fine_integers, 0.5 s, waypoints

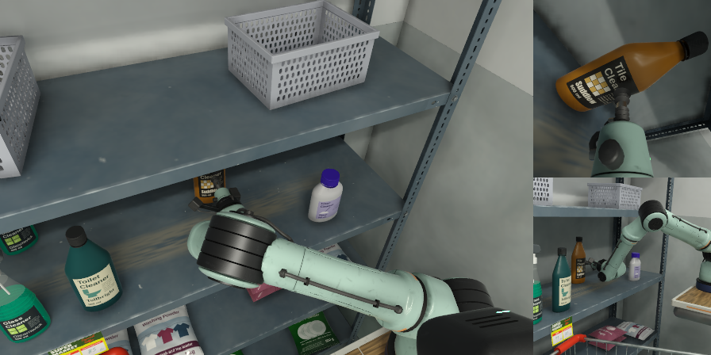R 884 152 1036, 100 -7 0, -2 -20 98, 0. Camera 118 427 1810, 63 -36 -69, -45 -89 5
88413,15176,103602,13812,10456,13065,0

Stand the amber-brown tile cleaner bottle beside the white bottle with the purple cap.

91406,14981,103658,13805,10457,13098,0
